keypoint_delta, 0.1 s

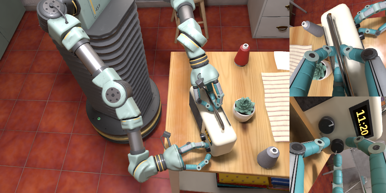R 106 890 315, 97 -2 25, 19 -61 -77, 34, tips 0 -25 146, 22 12 146, -22 12 146. L 142 772 422, 28 71 -65, -93 3 -37, 0, tips 0 11 145, 4 -5 145, -4 1 144. Camera 965, -10 84 53, 99 12 0

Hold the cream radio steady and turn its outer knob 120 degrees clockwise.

R496499499499503504500498497t500500500i500501500m500500500 L500497501478501492520499508t500479487i475516478m525511480
